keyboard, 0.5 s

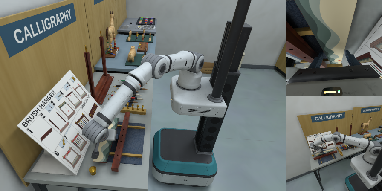R -159 661 615, 5 79 62, -100 1 7, 74. Base. Camera 687, 1 56 83, 100 -2 0

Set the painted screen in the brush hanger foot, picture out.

> f2 x40
